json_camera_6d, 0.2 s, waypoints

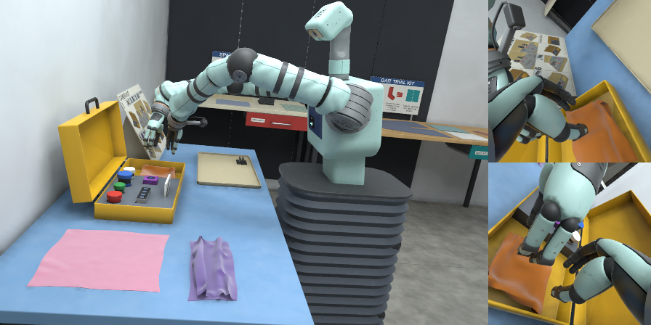R -323 -61 1444, -20 94 28, -22 23 -95, 33, tips 13 16 105, 18 62 106, 3 62 106. L -250 -47 1424, -20 95 26, 36 31 -88, 34, tips 13 -16 104, 18 -62 106, 4 -63 105. Base. Camera 488, 11 -96 -28
{"right": {"position": [-0.323, -0.061, 1.444], "rotation": [0.955, 0.247, -0.164, -0.223, 0.232, -0.947], "gripper": 0.033, "thumb": [0.013, 0.016, 0.105], "index": [0.018, 0.062, 0.106], "middle": [0.003, 0.062, 0.106]}, "left": {"position": [-0.250, -0.047, 1.424], "rotation": [0.910, 0.081, 0.406, 0.363, 0.315, -0.877], "gripper": 0.034, "thumb": [0.013, -0.016, 0.104], "index": [0.018, -0.062, 0.106], "middle": [0.004, -0.063, 0.105]}, "base": [0.000, 0.000, 0.000]}

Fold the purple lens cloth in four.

{"right": {"position": [-0.308, -0.068, 1.434], "rotation": [0.936, 0.249, -0.247, -0.304, 0.223, -0.926], "gripper": 0.034, "thumb": [0.013, 0.016, 0.105], "index": [0.018, 0.062, 0.106], "middle": [0.003, 0.062, 0.106]}, "left": {"position": [-0.237, -0.047, 1.389], "rotation": [0.870, 0.032, 0.492, 0.461, 0.301, -0.835], "gripper": 0.034, "thumb": [0.013, -0.016, 0.104], "index": [0.018, -0.063, 0.105], "middle": [0.004, -0.063, 0.105]}, "base": [0.000, 0.000, 0.000]}
